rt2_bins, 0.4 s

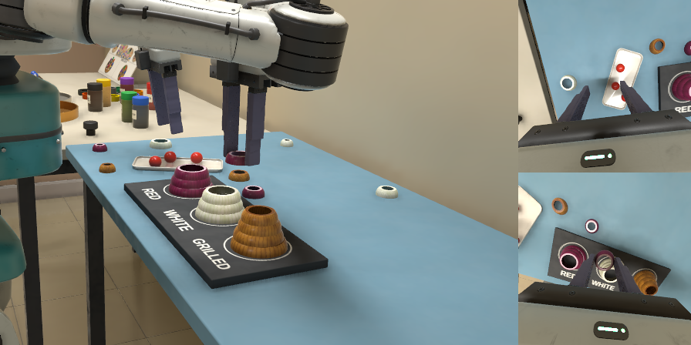R 406 -158 99, 0 -1 -100, 6 -100 1, 48. L 443 165 81, 17 -3 -99, -15 -99 0, 74. Camera -146 -954 361, 57 77 -29, 81 -58 5

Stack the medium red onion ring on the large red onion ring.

0 106 182 120 129 128 132 162 149 191 107 126 115 136 108
